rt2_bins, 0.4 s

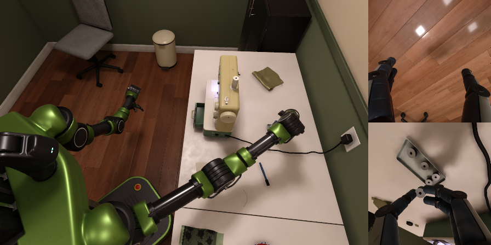R 897 -258 824, 19 26 -95, -97 -10 -23, 12, tips 0 -33 146, 12 -3 138, -12 -6 136. L 441 593 406, 0 0 -100, -100 0 0, 126, tips 0 75 145, 12 -74 147, -12 -74 147. Camera 239 -391 1690, 30 44 -85, 78 -63 -4

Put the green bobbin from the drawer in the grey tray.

0 131 124 99 130 130 119 255 128 128 128 128 128 128 128 128 128 128 128 128 128 128 128 0 128 128 128 128 128 128 128 128 128
